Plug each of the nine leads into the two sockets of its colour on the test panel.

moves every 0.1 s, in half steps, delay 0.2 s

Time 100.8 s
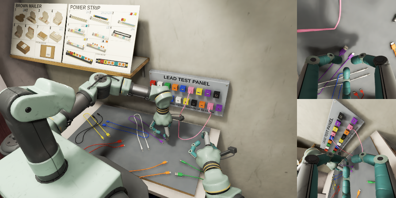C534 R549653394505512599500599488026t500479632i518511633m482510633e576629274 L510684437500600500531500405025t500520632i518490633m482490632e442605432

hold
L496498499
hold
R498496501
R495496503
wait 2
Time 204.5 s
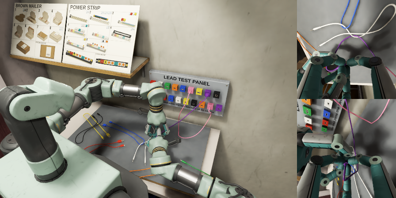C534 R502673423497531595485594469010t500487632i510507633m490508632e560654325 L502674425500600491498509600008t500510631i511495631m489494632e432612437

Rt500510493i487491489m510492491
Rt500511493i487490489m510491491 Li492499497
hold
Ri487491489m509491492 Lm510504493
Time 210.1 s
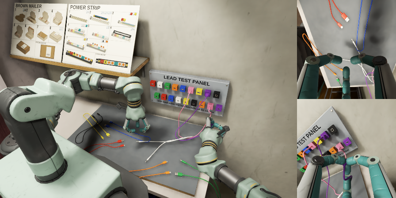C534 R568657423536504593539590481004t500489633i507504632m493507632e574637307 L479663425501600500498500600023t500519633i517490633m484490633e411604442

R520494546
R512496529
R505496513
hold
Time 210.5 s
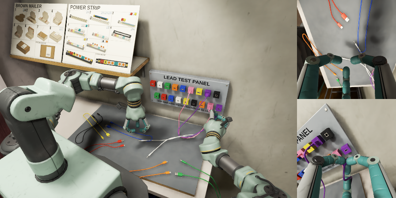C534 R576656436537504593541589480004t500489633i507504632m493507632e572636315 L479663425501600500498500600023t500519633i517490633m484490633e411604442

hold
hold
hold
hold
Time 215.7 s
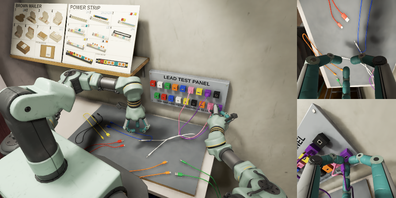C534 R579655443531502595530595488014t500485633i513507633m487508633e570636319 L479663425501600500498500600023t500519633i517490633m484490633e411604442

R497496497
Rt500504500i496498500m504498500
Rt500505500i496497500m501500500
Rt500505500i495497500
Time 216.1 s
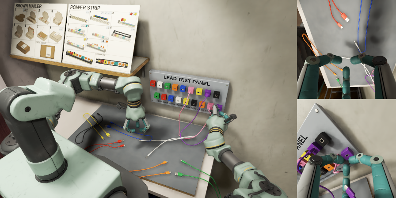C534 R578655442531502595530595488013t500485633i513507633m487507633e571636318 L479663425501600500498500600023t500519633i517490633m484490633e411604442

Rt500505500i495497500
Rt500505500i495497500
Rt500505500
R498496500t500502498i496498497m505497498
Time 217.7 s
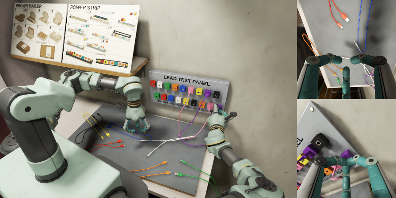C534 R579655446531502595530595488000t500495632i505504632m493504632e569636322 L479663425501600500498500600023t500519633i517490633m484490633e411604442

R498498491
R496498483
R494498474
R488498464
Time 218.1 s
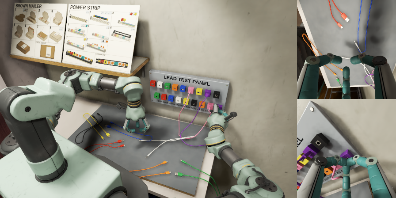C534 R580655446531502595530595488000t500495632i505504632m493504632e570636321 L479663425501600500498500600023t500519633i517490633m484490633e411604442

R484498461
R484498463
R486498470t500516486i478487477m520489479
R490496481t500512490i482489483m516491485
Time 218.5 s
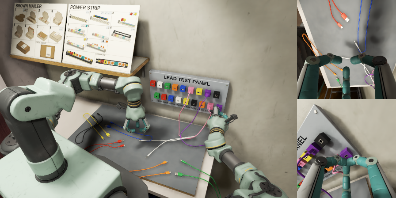C534 R579655442531502595530595488000t500495632i505504632m493504632e571637317 L479663425501600500498500600023t500519633i517490633m484490633e411604442

Rt500508493i487492488m511494490
Rt500504496i492496493m506497494
Rt500499499i498499498m501501499
Ri498500498m500501499
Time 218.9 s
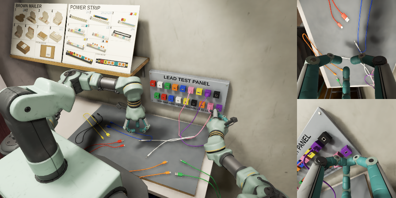C534 R577656437531502595530595488000t500495632i505504632m493504632e572637314 L479663425501600500498500600023t500519633i517490633m484490633e411604442

Rt500500499i498500498
R496496493t500499499i499500498m500501499
R491496484t500493501i505503500m496503501
R485496466t500488501i510506500m492505501
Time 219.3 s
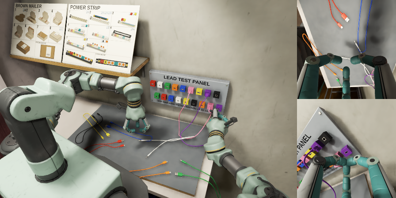C534 R577656437531502595530595488000t500493632i505505632m492505631e572637314 L479663425501600500498500600023t500519633i517490633m484490633e411604442

R476494443t500488501i511506501m492505501
R469492423t500493500
R461492411501500502500
R452490405501498506500i501500500m499500500
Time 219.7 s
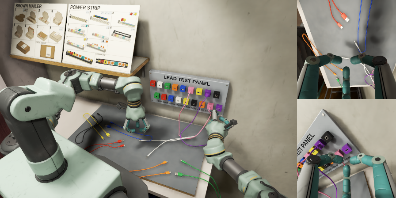C534 R575655432532502595530595488021t500480633i515510632m485510632e573637311 L479663425501600500498500600023t500519633i517490633m484490633e411604442

R443490401499492512500t500501500
R433490400497484520500i500499500e512480414
R423490398497478530500e511472410
R416490401497474538500
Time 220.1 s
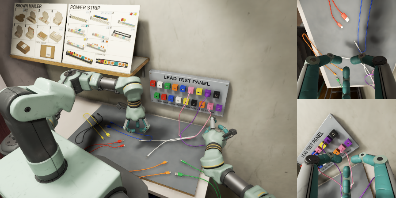C534 R567654417530504595527596488025t500480632i517511633m483510632e575637298 L479663425501600500498500600023t500519633i517490633m484490633e411604442

R413488404497472540500t500501500i499499500m501499500
R422490418496474536500
R439492437498478528500
R460494460498486518500
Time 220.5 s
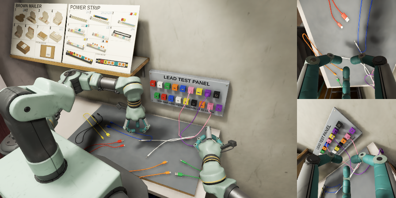C534 R554653401515510598509599489023t500481632i517510633m483510632e576633284 L479663425501600500498500600023t500519633i517490633m484490633e411604442

R478494479
R490496491499496504500
hold
hold
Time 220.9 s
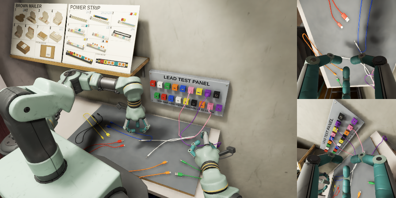C534 R548653395506512599500599488022t500481632i516510633m484509632e576631275 L479663425501600500498500600023t500519633i517490633m484490633e411604442

hold
B500499500
B501492499
B502478497
B504463495
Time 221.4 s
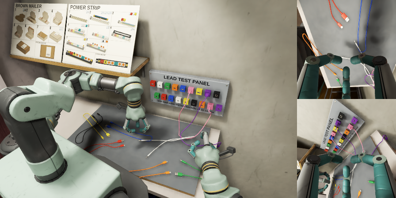C534 R548653394506512599499599488022t500481632i516510633m484509632e576630275 L479663425501600500498500600023t500519633i517490633m484490633e411604442

B505451493
B506445492
B505446492
B505453493
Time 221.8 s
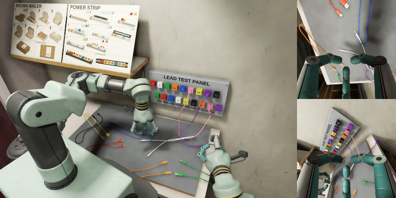C534 R560653387507512599499599488022t500481632i516510633m484509632e587630266 L491663418501600500499500600023t500519633i518490633m484490633e425604436

B503465495
B502480497
hold
hold
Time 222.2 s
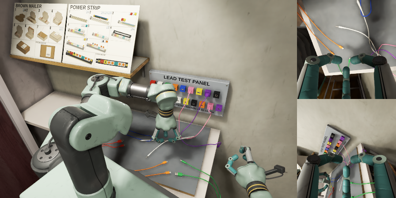C534 R579653374509512599498599488022t500481632i516510633m484509632e603630254 L512663407500600500501500600023t500519633i517490633m484490633e443604427

hold
hold
hold
hold
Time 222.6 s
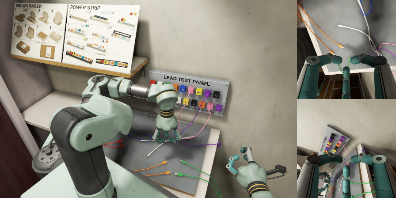C534 R580653374509512599499599488022t500481632i516510633m484509632e605630253 L512663406501600500501500600023t500519633i518490633m484490633e445604426

hold
hold
hold
L511504498500490500500t500501500m499500500
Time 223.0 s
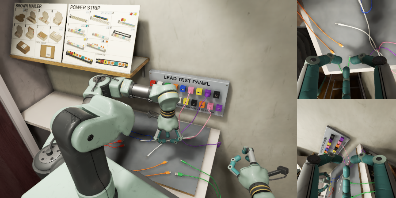C534 R581653373509512599499599488022t500481632i516510633m484509632e605630253 L514663406500600500502500600023t500519633i517490633m484490633e446604426

L532510495500476500500
L564522490500454500500
L593530489500434500500
L615540483500418500500
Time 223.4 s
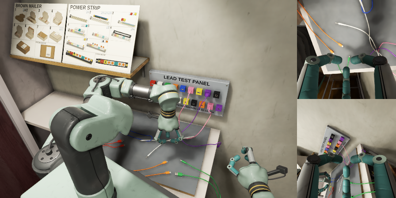C534 R581653373509512599499599488022t500481632i516510633m484509632e605630253 L515664406500600500497500600024t500520633i517490633m483490633e447604425

L625544484500410500500
L623546493500406500500
L614546512500406498500
L599544541500408498500
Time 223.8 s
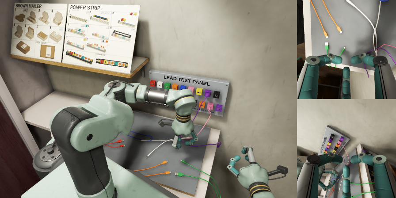C534 R581653373509512599499599488022t500481632i516510633m484509632e605630253 L531670404500600500459500591024t500520633i517490633m483490633e463611421

L587544569500414498500
L574542587502426499500
L565540593502442499500
L549532581502462499500
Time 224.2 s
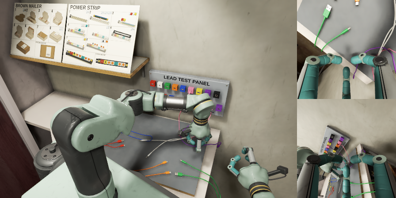C534 R581653373509512599499599488022t500481632i516510633m484509632e605630253 L549677409500600499420500559024t500520633i517490633m483490633e478617413

L537524564500478498500
L520512539
L508504520
hold
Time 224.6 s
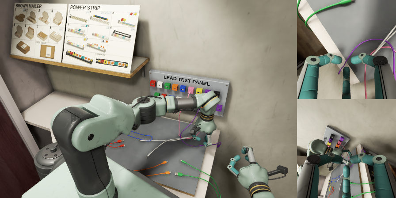C534 R581653373509512599499599488022t500481632i516510633m484509632e605630253 L559684422500600499407500536024t500520633i517490633m483490633e490620405

hold
hold
hold
hold
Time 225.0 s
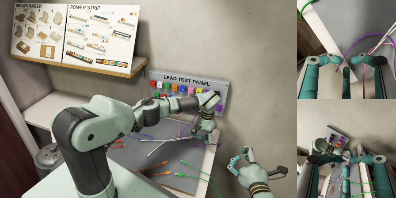C534 R581653373509512599499599488022t500481632i516510633m484509632e605630253 L560684425500600499406501535024t500520633i517490633m483490633e493620402

hold
hold
L495496497
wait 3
L494508499
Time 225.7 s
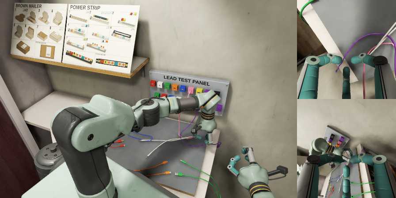C534 R581653373509512599499599488022t500481632i516510633m484509632e605630253 L560684424500600500406501535024t500520633i517490633m483490633e492620402

L492520500500502500500
L488538499502504500500
L487548501
L488548499502504500500
L492540500500502500500
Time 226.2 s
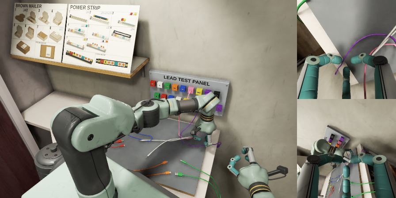C534 R581653373509512599499599488022t500481632i516510633m484509632e605630253 L559688425500600500407500536024t500520633i517490633m483490633e492622402

L494526499
L496514499
L497506497
L495502497
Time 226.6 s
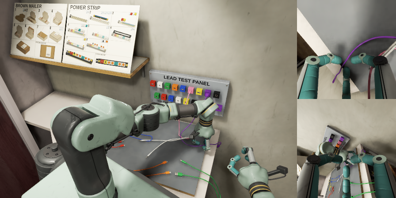C534 R581653373509512599499599488022t500481632i516510633m484509632e605630253 L559695425500600500407500537024t500520633i517490633m483490633e492626402

hold
Lt500496500i496502500m504502500
Lt500495500
Lt500495500i496503500m504503500
Lt500496500i496503500m504503500
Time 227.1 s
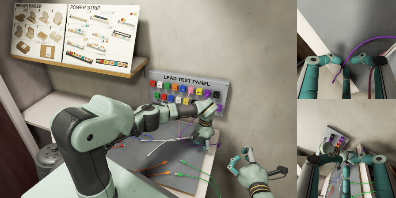C534 R581653373509512599499599488022t500481632i516510633m484509632e605630253 L559695425500600500407500537023t500519633i517490633m483490633e492627401

Lt500496500i496502500m504502500
Lt500496500i496502500m504502500
Lt500496500i496502500m504502500
Lt500496500i496502500m504502500
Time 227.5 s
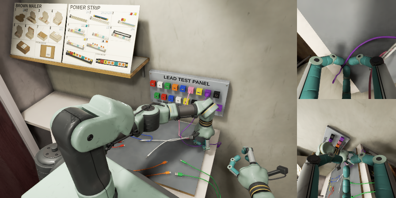C534 R581653373509512599499599488022t500481632i516510633m484509632e605630253 L559695425500600500407500537011t500514632i512493632m488493633e492627401

Lt500496500i496502500m504502500
Lt500495500i496503500m505503500
Lt500495500i495503500
Lt500499499m505503499
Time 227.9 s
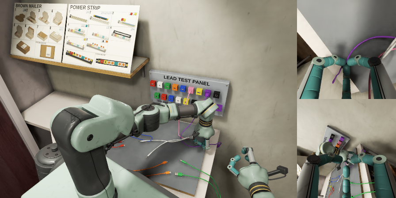C534 R581653373509512599499599488022t500481632i516510633m484509632e605630253 L559695425500600500407500537004t500510633i509495633m491495633e492627401

Lt500497498i497502498m503502498
Lt500494496i493504495m507504495
Lt500491494i490506492m510506492
Lt500490494i489506491m512506491
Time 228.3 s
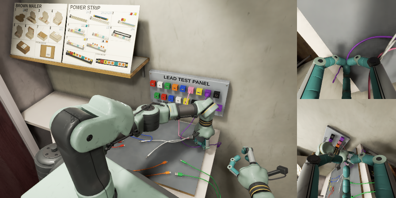C534 R581653373509512599499599488022t500481632i516510633m484509632e605630253 L559695425500600500407500537002t500509634i508495634m492496634e492626401

Lt500491494
Li490506492
hold
hold
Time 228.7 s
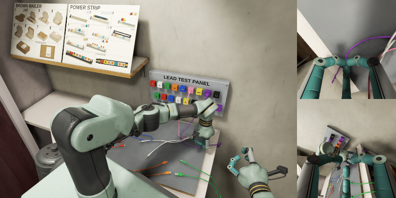C534 R581653373509512599499599488022t500481632i516510633m484509632e605630253 L559695425500600500407500537001t500508633i507495633m492495633e492627401

L495500497
L497496497
L499488496
L501478494
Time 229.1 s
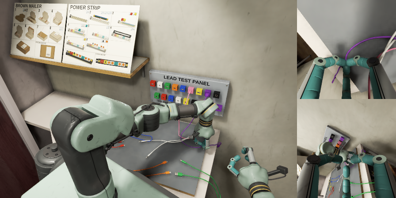C534 R581653373509512599499599488022t500481632i516510633m484509632e605630253 L559695425500600500407500537001t500508633i507495633m493496633e492627401

L508466492
L513456489
L517448488
L520442486
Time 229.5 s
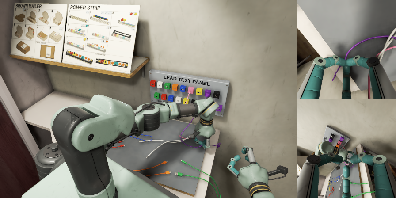C534 R581653373509512599499599488022t500481632i516510633m484509632e605630253 L559693425500600500407500537000t500508633i507495633m492496633e493625401

L519434488
L520428486
L515426487500502500500
L512428484500506500500
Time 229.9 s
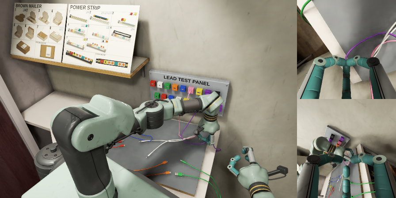C534 R581653373509512599499599488022t500481632i516510633m484509632e605630253 L563684423500600500407500537000t500508633i507495633m492496633e497620398

L500434484500516500500
L488442483500530500500
L469452483500546500500
L457456482500558500500m511506491
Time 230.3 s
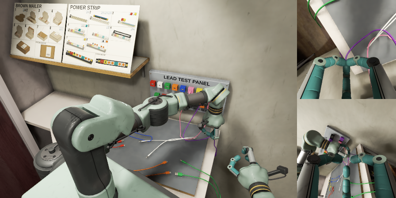C534 R581653373509512599499599488022t500481632i516510633m484509632e605630253 L566675421500600500408500539000t500508633i507495633m493496633e500613395

L449456480500566500500t500493495i489509491
L448464478500570500500
L450470478500572500500
L449476480500572500500
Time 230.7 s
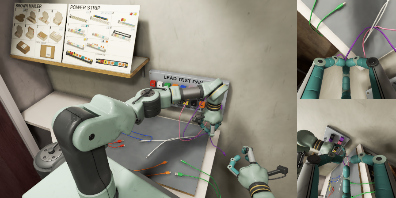C534 R581653373509512599499599488022t500481632i516510633m484509632e605630253 L562667418500600501423499564000t500506632i507493634m496496633e492608403

L447484482498572500500
L446490485498570501500e456498531
L443498487498570501500
L443502487500572502500
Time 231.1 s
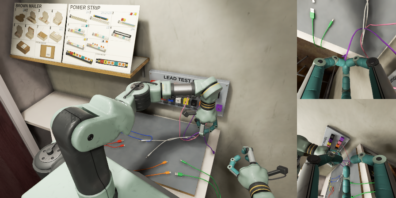C534 R581653373509512599499599488022t500481632i516510633m484509632e605630253 L554663415500600501454499589000t500506632i507493634m496496633e483605410

L445504487500572500500
L445504487500572500500
L445506489500570500500
L447504490500566500500
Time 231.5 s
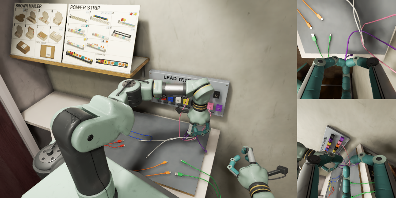C534 R581653373509512599499599488022t500481632i516510633m484509632e605631253 L546663413500600501491499600000t500506632i507493634m496496633e475605415

L457504492498554500500
L469500493498540500500
L481500495
hold
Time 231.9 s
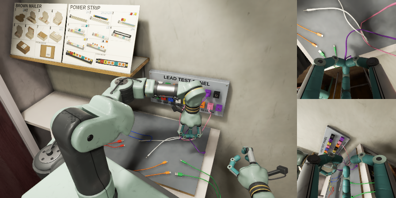C534 R581653373509512599499599488022t500481632i516510633m484509632e605630253 L539664412500600501524499597000t500506632i507493634m496496633e468604419

hold
hold
hold
L496498499500500500500
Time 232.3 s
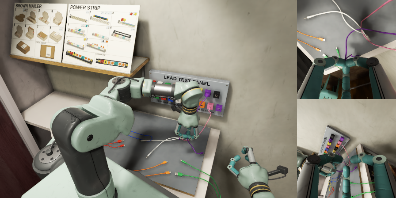C534 R581653373509512599499599488022t500481632i516510633m484509632e605630253 L536664411500600500537500593000t500506632i507493634m496496633e466604420

hold
L498498501
hold
hold
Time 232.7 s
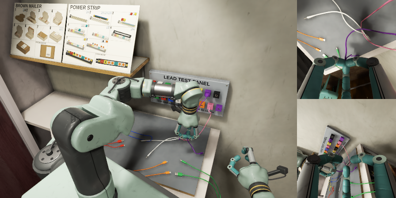C534 R581653373509512599499599488022t500481632i516510633m484509632e605630253 L536665411500600500537500593000t500506632i507493634m496496633e466604420

hold
hold
hold
hold
